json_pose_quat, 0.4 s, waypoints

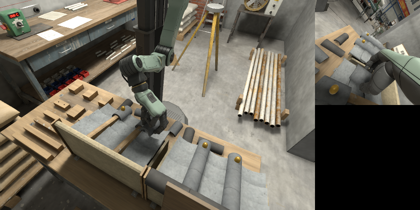R 303 -566 215, 2 -27 -96, 100 4 1, 46, tips 19 21 149, 30 85 150, 8 85 150, -13 51 68. Base. Camera 557 -910 788, -38 58 -72, 81 58 3
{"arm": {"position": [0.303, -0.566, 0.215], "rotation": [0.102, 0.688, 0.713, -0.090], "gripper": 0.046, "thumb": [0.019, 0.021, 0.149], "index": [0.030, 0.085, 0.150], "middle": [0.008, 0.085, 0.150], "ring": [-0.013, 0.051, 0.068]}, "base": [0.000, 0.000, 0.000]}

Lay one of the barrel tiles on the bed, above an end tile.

{"arm": {"position": [0.247, -0.613, 0.205], "rotation": [0.104, 0.657, 0.741, -0.096], "gripper": 0.031, "thumb": [0.021, 0.041, 0.146], "index": [0.030, 0.076, 0.148], "middle": [0.007, 0.075, 0.147]}}
